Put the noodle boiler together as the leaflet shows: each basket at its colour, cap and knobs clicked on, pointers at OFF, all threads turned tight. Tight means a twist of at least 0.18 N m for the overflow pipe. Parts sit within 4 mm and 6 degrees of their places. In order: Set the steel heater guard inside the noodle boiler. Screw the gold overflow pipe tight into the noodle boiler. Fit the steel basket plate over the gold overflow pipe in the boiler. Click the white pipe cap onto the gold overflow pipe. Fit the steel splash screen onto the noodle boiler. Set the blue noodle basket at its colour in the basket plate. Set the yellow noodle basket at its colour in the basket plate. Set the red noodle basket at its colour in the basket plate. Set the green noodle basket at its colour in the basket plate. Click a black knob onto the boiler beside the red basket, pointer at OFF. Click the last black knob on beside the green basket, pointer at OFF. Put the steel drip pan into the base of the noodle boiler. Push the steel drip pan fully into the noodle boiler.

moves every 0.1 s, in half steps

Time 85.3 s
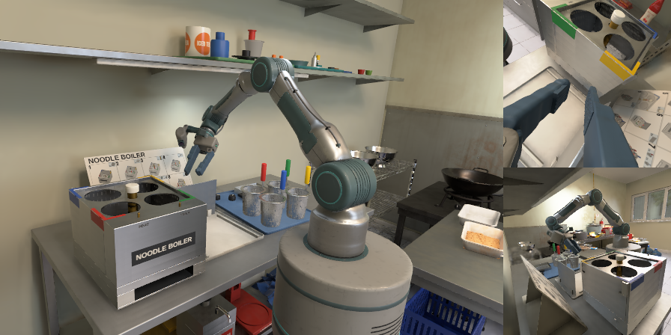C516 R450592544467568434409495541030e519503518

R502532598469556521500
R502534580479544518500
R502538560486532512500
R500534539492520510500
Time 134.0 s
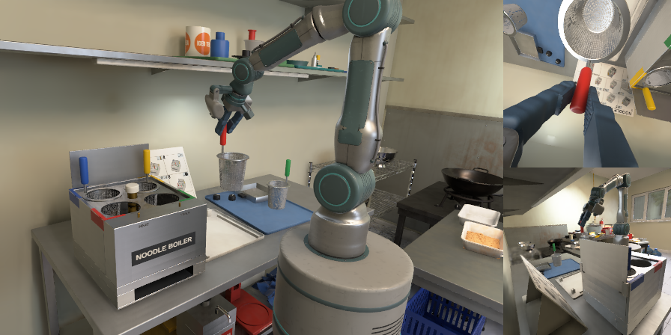C516 R476552535463583542425501433021e567464452

R450470412500428500500
R446468407499426501500
R443466400497420500500
R438464390498412501500
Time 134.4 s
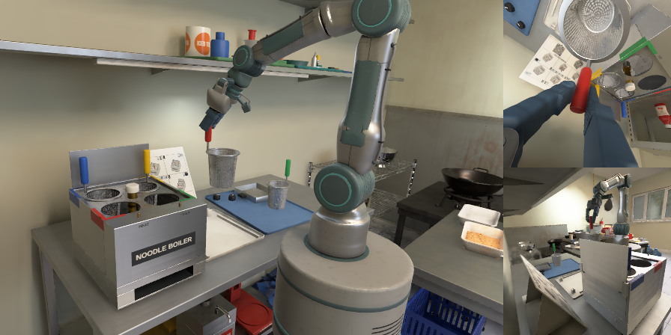C516 R464546516447583517471501404021e571464449

R434462380498406501500
R433460373498404500500
R431460371498404500500
R432462372498406502500
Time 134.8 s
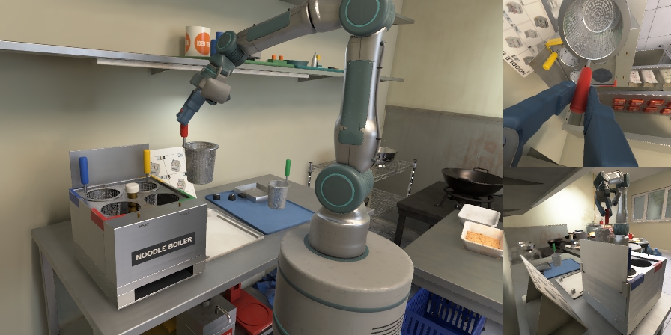C516 R450538490448583480537501407021e565464454

R433464372497410501500
R433466372497416501500
R431470374497422500500
R430480382497432500500
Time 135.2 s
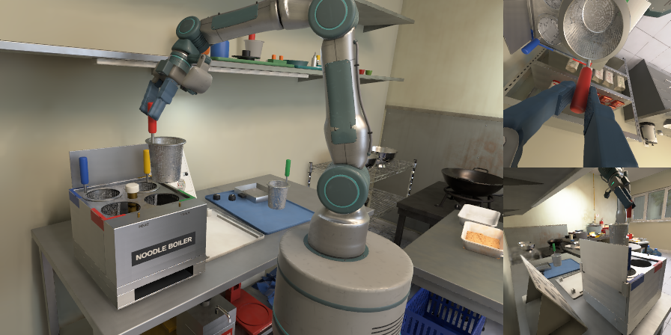C516 R436532464468583455582500443021e548466460

R433492395498442501500
R438508414498454501500
R446524433498464501500
R455538457498472501500
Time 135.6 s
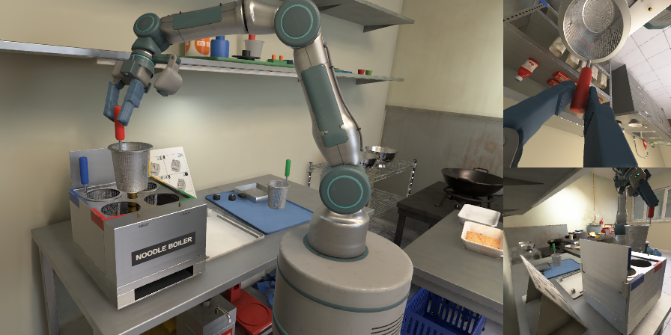C516 R424536448485583447596500472021e528472462

R465542476498480501500
R478534489498488501500
R488522494500492502500
R498510498500496502500
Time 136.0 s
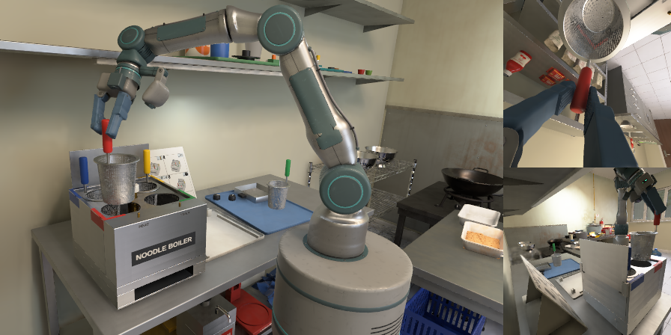C516 R419543445489583445598500481021e519476463

hold
hold
R504496499
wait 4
R504496501
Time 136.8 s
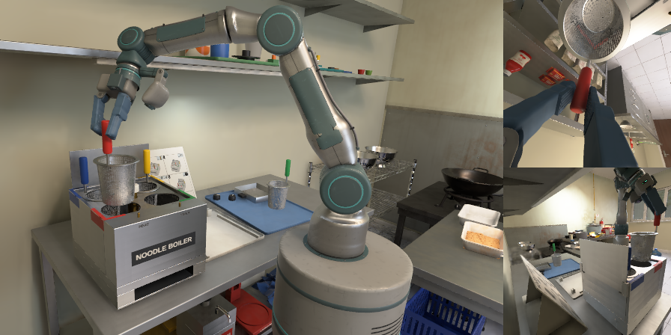C516 R419543445489583445598500480021e518476463

hold
hold
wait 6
R506508501
R509520502502502500500
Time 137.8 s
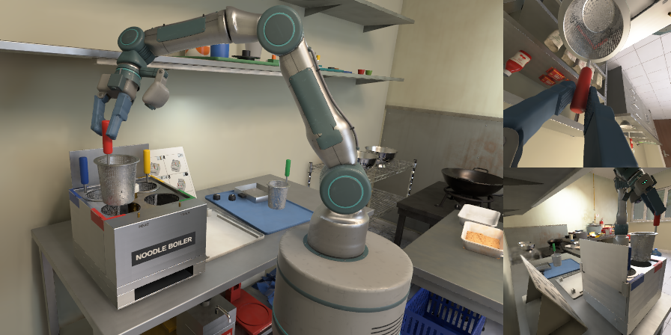C516 R419543446489583445598500481021e518476463

R509538502
R509552502502502502500
R507570503
R506578501
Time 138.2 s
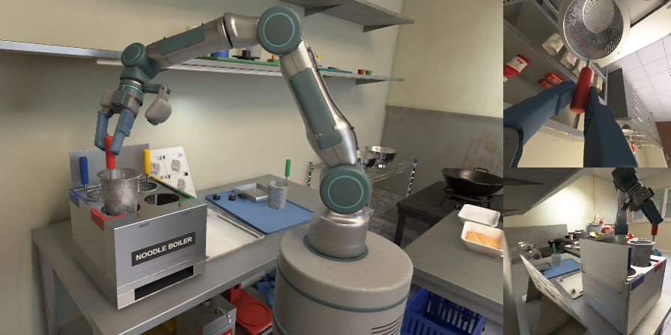C516 R420555446488583445598501479021e518476463

R504578499
R504570499
R504556501
R504540501
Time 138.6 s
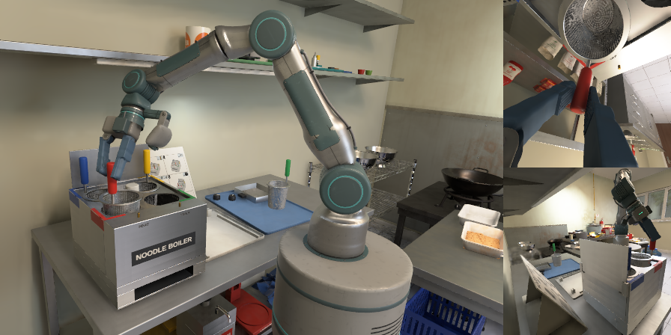C516 R420570446488583445598500479021e514479464

R504526499
R504520499
R504516499
R502510500
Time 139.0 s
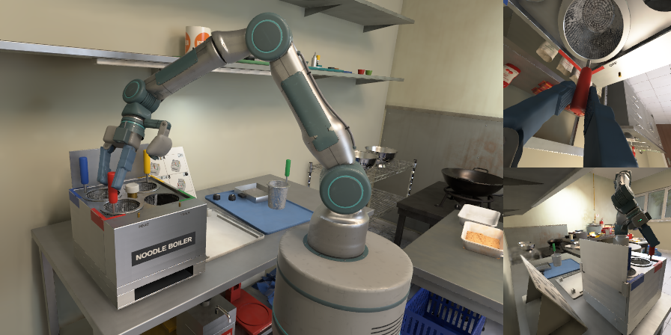C516 R420576446488583445598500479021e512480464

R502504502
hold
hold
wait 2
R504498499500498500500
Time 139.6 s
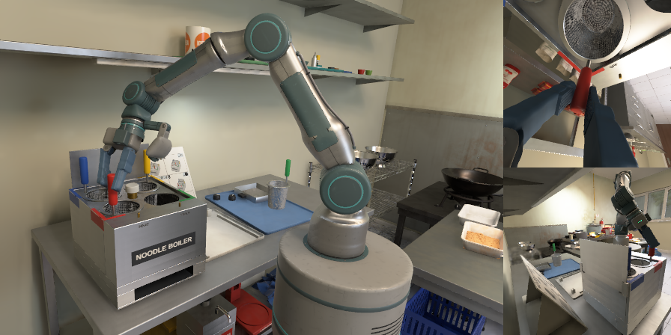C516 R420576446488583445598500479021e511480464

R504498499500496500500
R502498500
R502498500500498502523
hold
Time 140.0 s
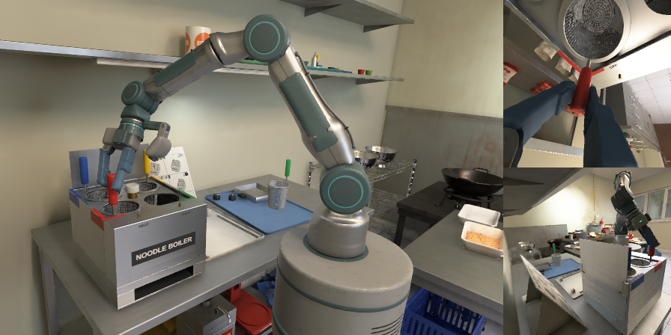C516 R420576446489583445598500481021e511481464

hold
hold
R504498497500500500500
hold
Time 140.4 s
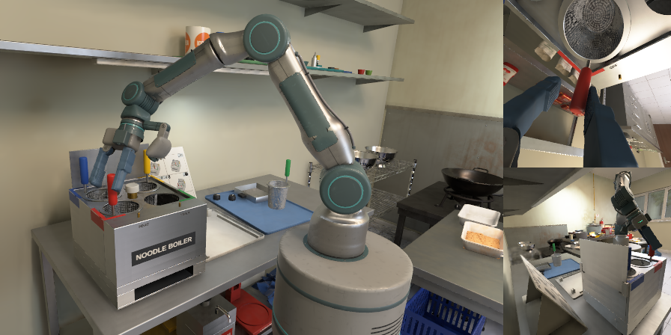C516 R420577446489583445598500481044e511481464

hold
R510496498
R516492499
R515474503
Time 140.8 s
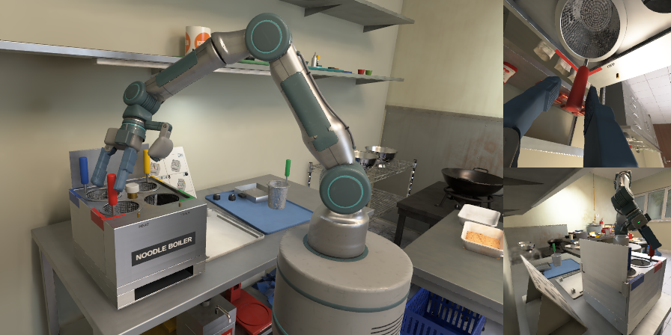C516 R422576446489583445598500481044e512480464

R510456510
R508438519
R511428526500500500503
R521430539500504500500
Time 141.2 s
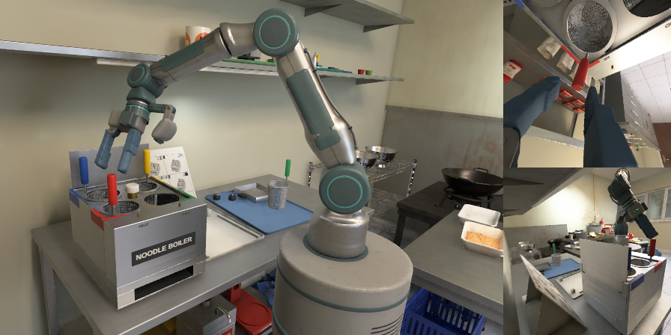C516 R423563451489583445598500481047e517477465

R536444552500508500500
R555460575500514500500
R571472593500520500500
R581484604500524500500
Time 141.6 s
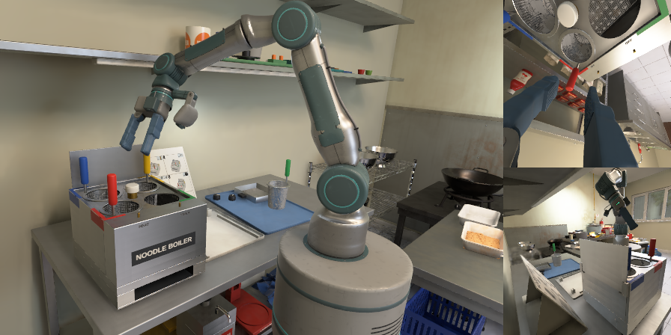C516 R435556467482583447595501469047e528472467

R585494607500528500500
R586502610501530497500
R588506611501534497500
R588510611502536499500
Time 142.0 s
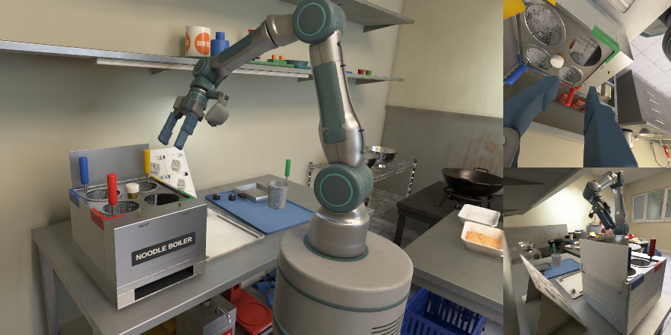C516 R452557490470582451586500448047e541468470

R589512608502538499500
R589512609502540499500
R588514612502544499500
R587514613500544497500
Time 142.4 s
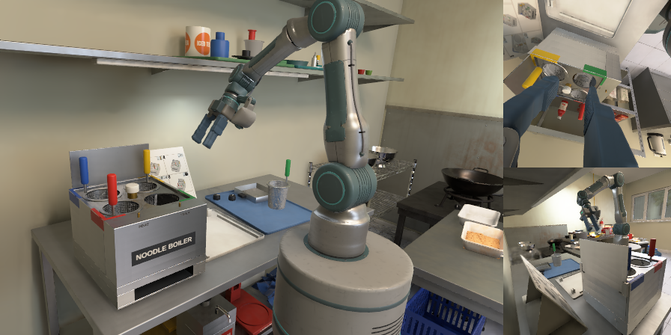C516 R470560513457582462566500425047e551467470

R589514612503546497500
R588514613503546497500
R588514611502546497500
R588516612501546498500
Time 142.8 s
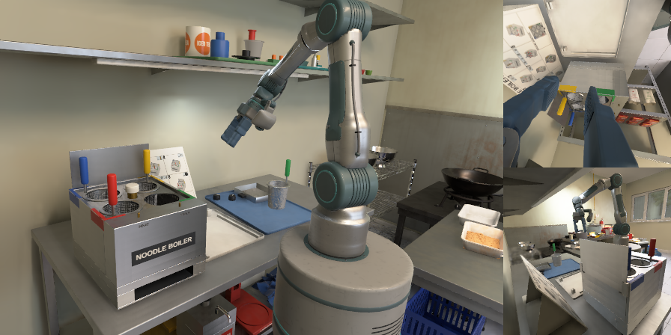C516 R489562536448582478539500408047e556466473

R588516613501548498500
R589514613501548498500
R588514613502546499500
R588516613502546498500
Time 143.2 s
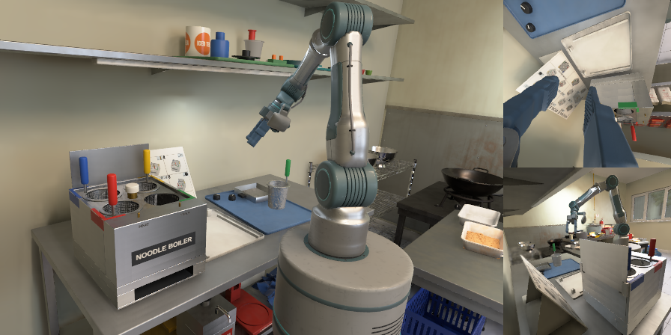C516 R507566560443582496507500400047e560468479

R590516613502544498500
R590516613502542498500
R589516612502542498500
R587518613502540498500
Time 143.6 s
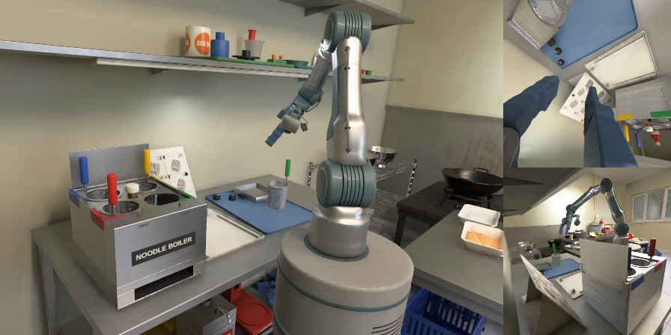C516 R525569583445582512477499403047e564471490

R587520612502536498500
R587524612502534499500
R584528609502532499500
R574532600502526499500
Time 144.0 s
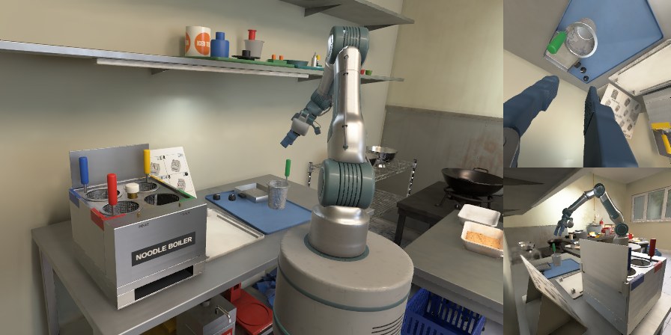C516 R543575606449583524456499410047e569477504

R560538587502520499500
R542542570502516499500
R526540552502512499500
R515530533502508499500
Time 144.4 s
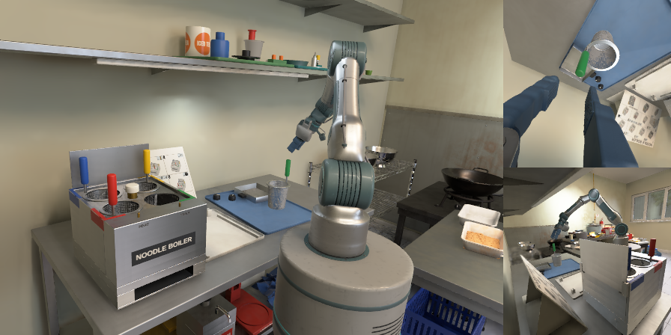C516 R552583620452583529448499415047e573486516

R509520518502506499500
hold
R500500500
hold
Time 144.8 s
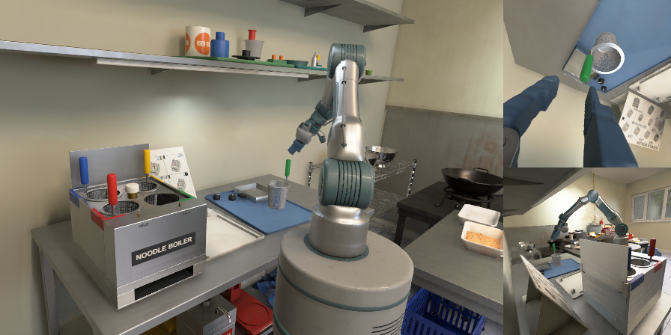C516 R553585621452583530446500416047e573487518

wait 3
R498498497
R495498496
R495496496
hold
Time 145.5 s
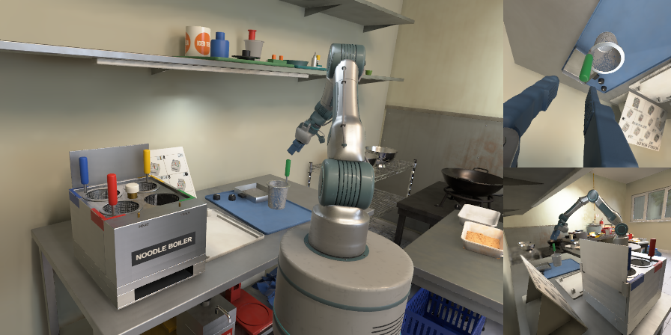C516 R552585621453583530446500416047e573487518

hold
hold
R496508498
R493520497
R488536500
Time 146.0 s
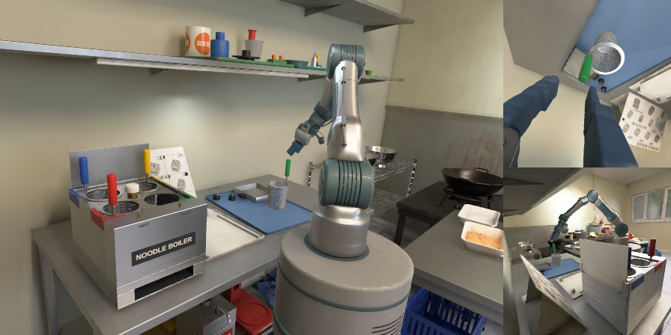C516 R551587621453583530446500416047e573488519

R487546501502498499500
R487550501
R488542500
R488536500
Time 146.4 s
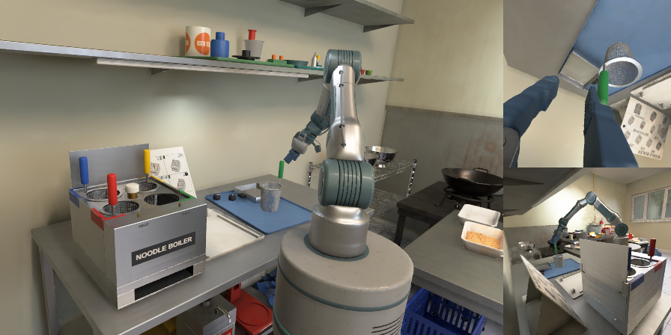C516 R549597622453583530447500415047e572492523

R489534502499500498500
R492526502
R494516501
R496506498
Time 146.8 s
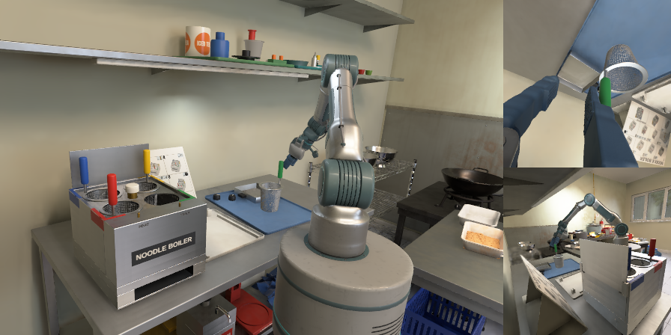C516 R547603623453583529447500415047e571495526

hold
hold
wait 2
R504484495
R507470493
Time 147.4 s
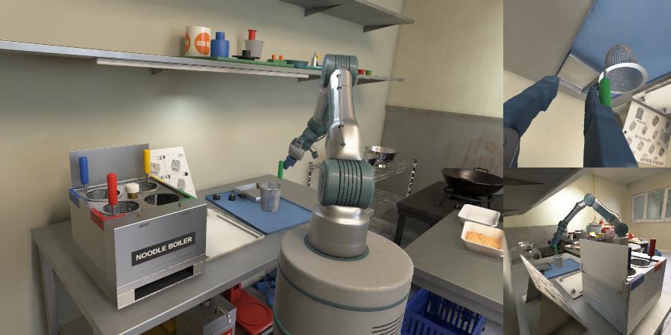C516 R547603623453583529447500415047e571495526

R511452491
R510444486
R503444479500494500500
R491450470501486502500
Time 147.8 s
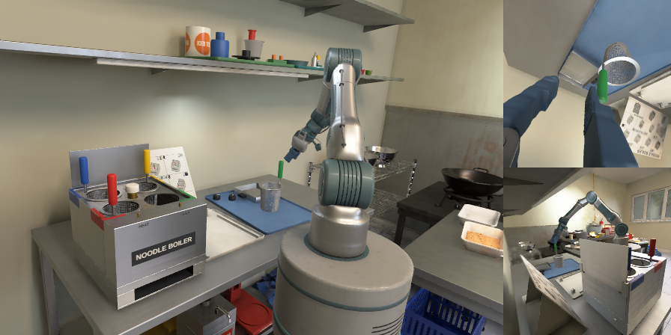C516 R549593621453583529448500415047e572490521

R479460461501480502500
R471466457500478500500
R472476463500484500500
R482484475500492500500
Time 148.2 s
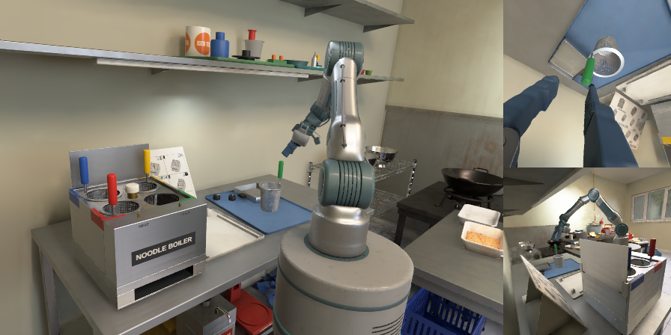C516 R544586613449583523460501408047e570486516

R493492488498496501500
R498494494
hold
hold
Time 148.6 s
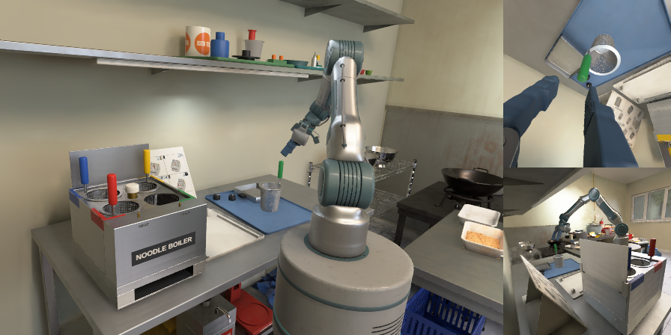C516 R543586612448583521461500408047e570485515

hold
R497506497
R493518499
R488534503
R484544504
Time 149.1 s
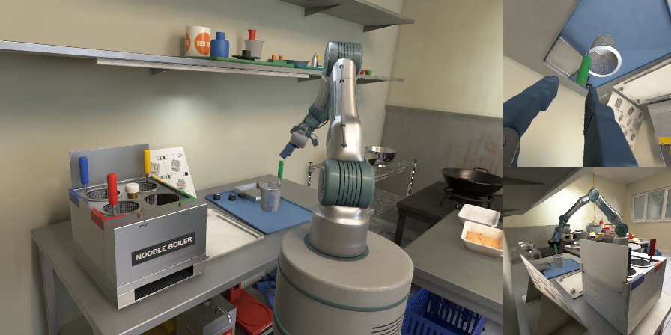C516 R542589613448583521461500408047e570487517

R486548502
R487542501502498499500
R489536500
R490532502
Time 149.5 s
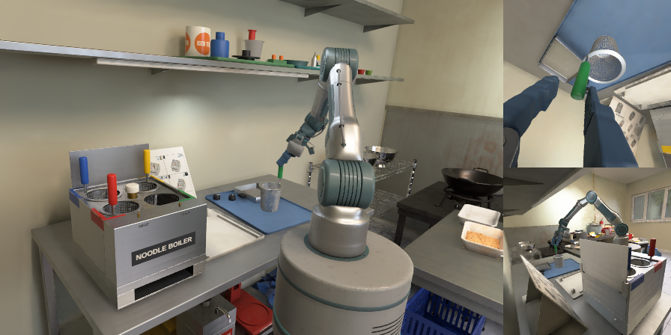C516 R539599614448583521462500407047e569491522

R492526501
R494516500
R497506497
R499500496
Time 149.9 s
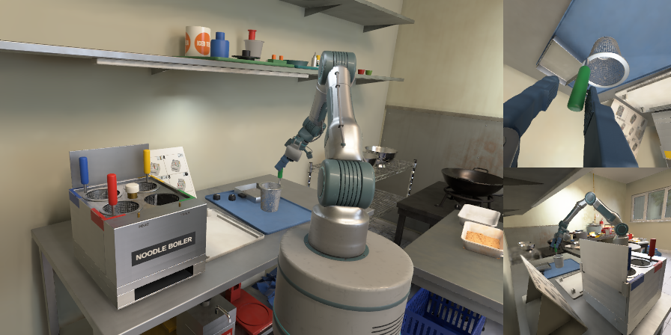C516 R538604614448583521462500407047e568493524

hold
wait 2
R500498500
R501498502500502500500
R501498502
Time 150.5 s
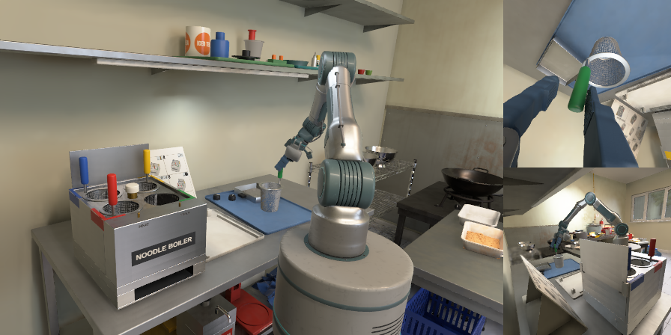C516 R538604615448583521462500408047e568493524

R503498501
hold
hold
R499496498500500500460
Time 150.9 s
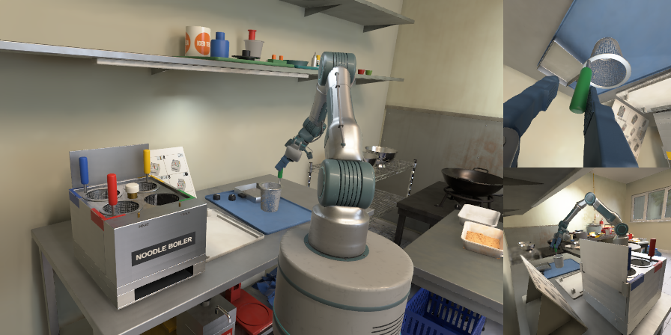C516 R539604615448583521461500408047e569493525

R499496498500500500460
R499498498500500500460
R498498496
R498498496500500500472
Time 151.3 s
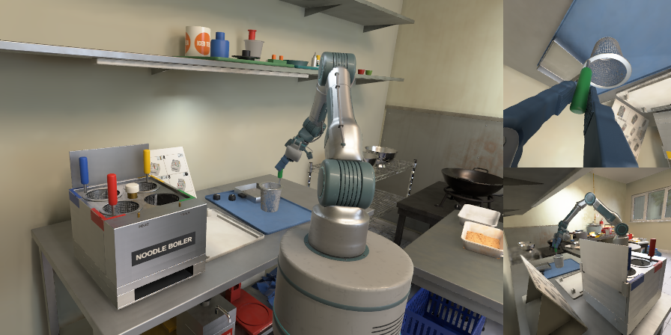C516 R539604615448583521461500408021e569494525

hold
R498494496
R498486496
R499472498
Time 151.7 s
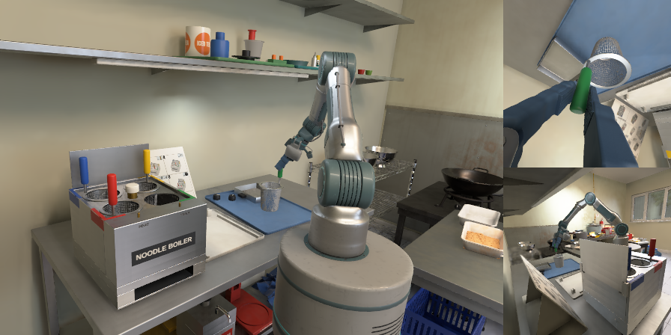C516 R539603615449583521462500408021e568493524

R501452497
R501440493
R502442484
R503452471
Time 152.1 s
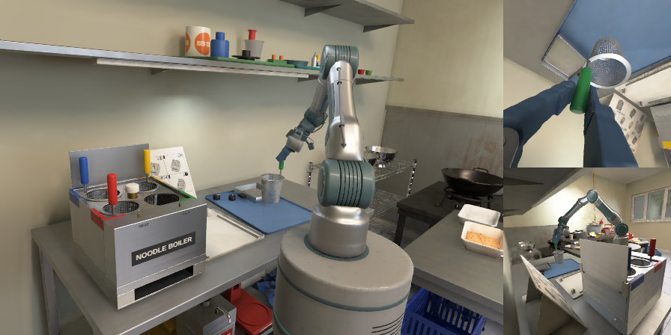C516 R539592613449583521461500408021e568489520

R508458447
R511462428
R512466426
R509474438
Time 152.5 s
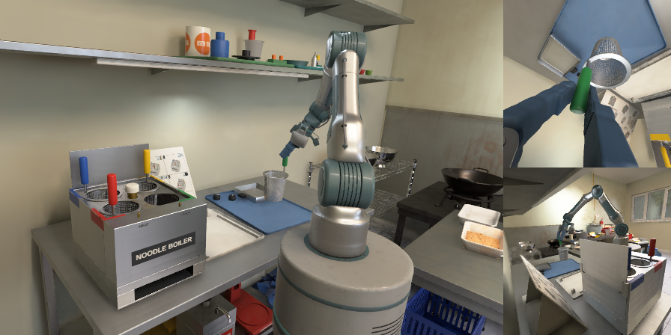C516 R541585600449583522461500408021e569480508

R506484456
R504490472
R500494485
hold
